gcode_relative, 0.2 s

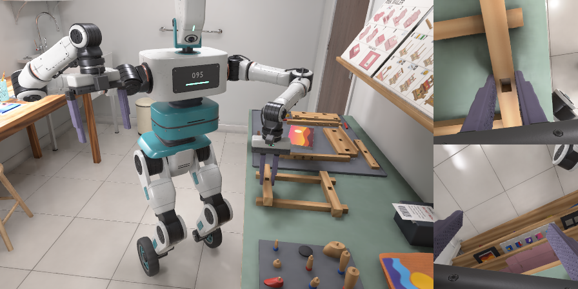R 313 -394 1024, 14 3 -99, -26 97 0, 128. L 483 99 790, 4 -2 -100, -63 -77 -1, 28. Base. Camera 1152 -564 1379, -75 49 -44, 54 84 3

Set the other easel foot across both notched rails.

T2 G91 G1 X1.2 Y-0.1 Z-0.5 A-1.0 B2.0 C-0.1 S0.0
